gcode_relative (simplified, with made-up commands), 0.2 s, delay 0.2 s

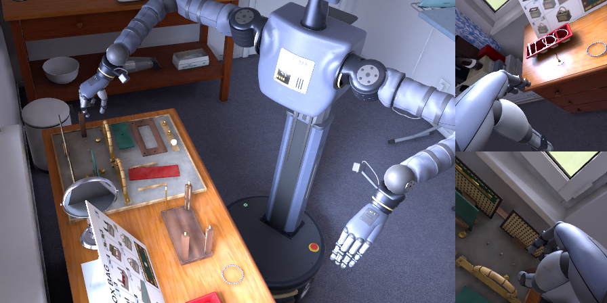R 485 -539 168, 0 0 -100, 93 -37 -1, 22, tips 15 21 125, 15 72 126, 6 44 74, -10 40 66, -22 39 59. L 461 419 223, 0 0 -100, -99 17 0, 96, tips 15 12 123, 21 -106 124, 4 -106 125, -13 -107 122, -28 -104 102. Base. Camera 1311 552 1202, -63 -40 -67, -60 79 9

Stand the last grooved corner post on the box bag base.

T1 G91 G1 X-1.7 Y-27.0 Z-11.5 A0.3 B0.1 C-2.3 S21.5
